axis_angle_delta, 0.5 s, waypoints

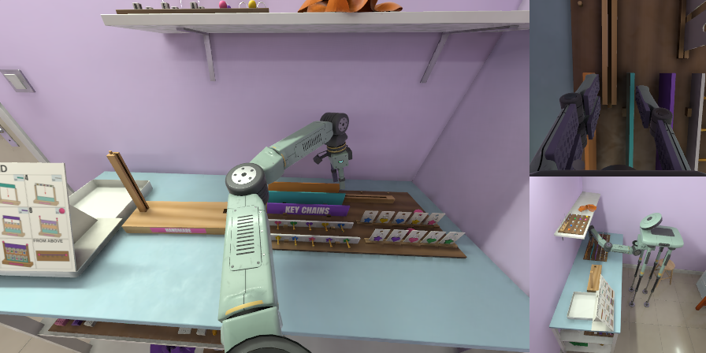R 823 -269 125, 0 -32 -95, -100 0 1, 40. Base. Head 3 36. Camera 243 5 555, 81 4 -59, 5 -100 0

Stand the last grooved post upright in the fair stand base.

position: 1.3 -8.0 -4.2; rotation: -1.00 -0.04 0.02 9.2
base: 0.0 0.0 0.0
